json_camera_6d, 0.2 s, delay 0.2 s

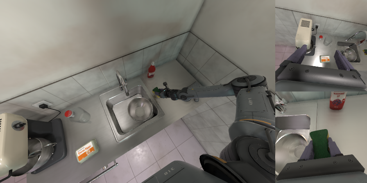R 198 2 886, -40 -11 91, 79 -55 28, 46. L -509 303 175, -24 -28 93, 92 -37 13, 94. Base. Head -27 63. Camera 1786, 0 -45 -89
{"right": {"position": [0.198, 0.002, 0.886], "rotation": [-0.472, -0.825, -0.310, 0.785, -0.554, 0.277], "gripper": 0.046}, "left": {"position": [-0.509, 0.303, 0.175], "rotation": [-0.307, -0.886, -0.349, 0.921, -0.369, 0.126], "gripper": 0.094}, "base": [0.000, 0.000, 0.000], "head": [-0.467, 1.106]}

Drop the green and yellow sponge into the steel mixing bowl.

{"right": {"position": [0.120, 0.060, 0.862], "rotation": [-0.517, -0.829, -0.216, 0.781, -0.559, 0.279], "gripper": 0.043}, "left": {"position": [-0.509, 0.304, 0.176], "rotation": [-0.307, -0.886, -0.348, 0.921, -0.369, 0.126], "gripper": 0.094}, "base": [0.000, 0.000, 0.000], "head": [-0.465, 1.106]}
